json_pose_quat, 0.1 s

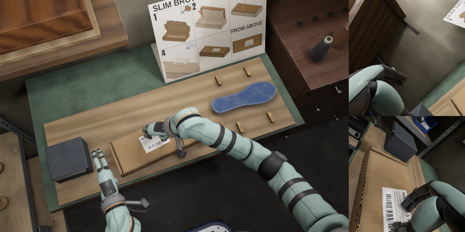R 538 40 71, 1 1 -100, 58 81 1, 28, tips 13 19 104, 17 60 105, 4 61 105. L 490 217 138, 70 7 -71, -70 -7 -71, 81, tips 13 10 103, 18 -88 104, 3 -89 106. Base. Camera 244 88 993, 35 -13 -93, -36 -93 0
{"right": {"position": [0.538, 0.040, 0.071], "rotation": [0.005, 0.307, 0.952, 0.006], "gripper": 0.028, "thumb": [0.013, 0.019, 0.104], "index": [0.017, 0.060, 0.105], "middle": [0.004, 0.061, 0.105]}, "left": {"position": [0.490, 0.217, 0.138], "rotation": [0.284, -0.687, 0.618, -0.256], "gripper": 0.081, "thumb": [0.013, 0.010, 0.103], "index": [0.018, -0.088, 0.104], "middle": [0.003, -0.089, 0.106]}, "base": [0.000, 0.000, 0.000]}

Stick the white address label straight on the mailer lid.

{"right": {"position": [0.536, 0.060, 0.072], "rotation": [0.005, 0.307, 0.952, 0.005], "gripper": 0.029, "thumb": [0.012, 0.018, 0.104], "index": [0.018, 0.060, 0.106], "middle": [0.004, 0.060, 0.105]}, "left": {"rotation": [0.285, -0.687, 0.617, -0.256], "thumb": [0.013, 0.011, 0.104], "index": [0.018, -0.089, 0.104], "middle": [0.004, -0.089, 0.106]}}
